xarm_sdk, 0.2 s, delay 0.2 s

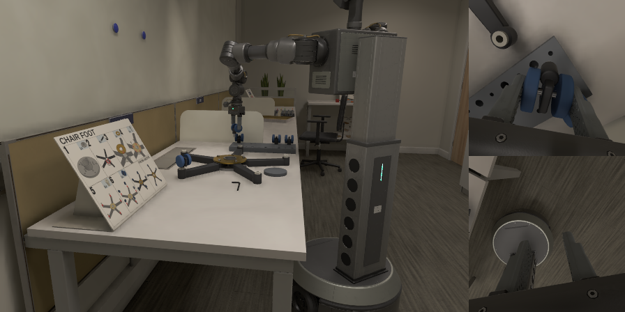R 452 -279 334, 1 0 -100, 10 -100 0, 38. L 565 333 138, -3 3 -100, 100 9 -3, 51. Base. Camera -1134 1202 429, 87 -44 -24, -45 -89 0
right.set_servo_cartesian([451.5, -278.8, 334.1, 179.9, -0.3, 5.6])
right.set_gripper_position(296)
left.set_servo_cartesian([564.6, 333.0, 137.8, -178.2, -1.7, 95.0])
left.set_gripper_position(397)
base.move(0.0, 0.0, 0.0)

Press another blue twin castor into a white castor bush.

right.set_servo_cartesian([451.3, -279.6, 333.6, 179.9, -0.3, 5.6])
left.set_servo_cartesian([538.8, 437.3, 138.4, -177.9, 0.0, 50.9])
left.set_gripper_position(321)
base.move(0.1, 0.0, 0.0)
